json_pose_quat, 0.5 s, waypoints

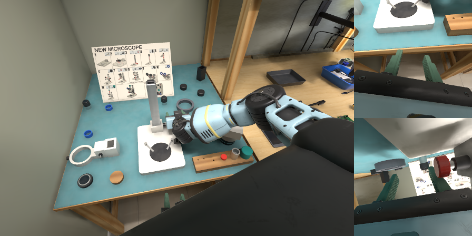R 655 -280 55, 88 -23 -42, 26 97 0, 66. L 299 -109 39, 81 -22 -54, -40 -88 -25, 46. Base. Head -26 47. Camera 128 -35 647, 61 -30 -73, -44 -90 0
{"right": {"position": [0.655, -0.280, 0.055], "rotation": [0.534, 0.111, 0.835, -0.069], "gripper": 0.066}, "left": {"position": [0.299, -0.109, 0.039], "rotation": [0.009, -0.844, 0.244, -0.478], "gripper": 0.046}, "base": [0.000, 0.000, 0.000], "head": [-0.454, 0.820]}

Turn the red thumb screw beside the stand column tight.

{"right": {"position": [0.613, -0.264, 0.064], "rotation": [0.535, 0.110, 0.835, -0.070]}}
